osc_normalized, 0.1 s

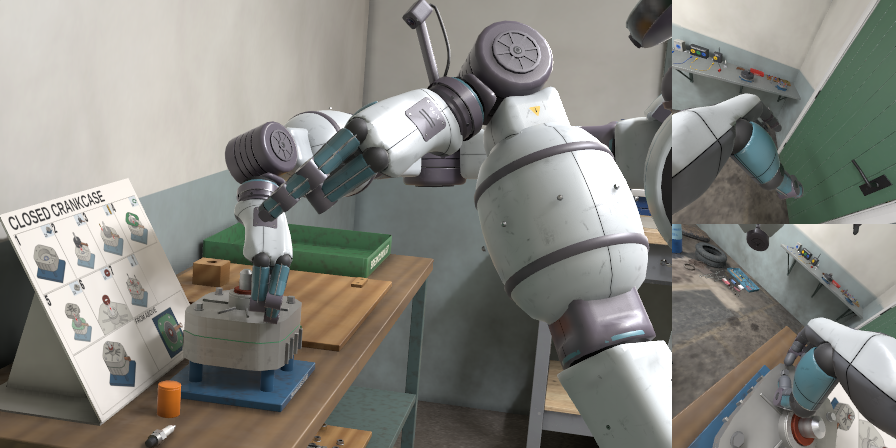R 675 135 979, 0 0 -100, -29 96 0, 10, tips 24 37 133, 26 79 135, 8 55 93. L 532 589 1232, 79 5 -61, 9 -100 4, 68, tips 21 2 153, 21 -118 155, 9 -54 93. Base. Camera 272 1553 1380, 21 -96 -17, -97 -23 7

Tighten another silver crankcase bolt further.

[0.000, 0.001, 0.006, 0.000, 0.000, 0.000, 0.96, 0.000, 0.013, 0.000, 0.000, -0.013, 0.000, 0.000, 0.000, 0.000, 0.000, 0.000, 0.000, 0.000, 0.000, 0.000, -0.14, 0.000, 0.000, 0.000, 0.000, 0.000, 0.000, 0.000, 0.000, 0.000, 0.000, 0.000, 0.000]
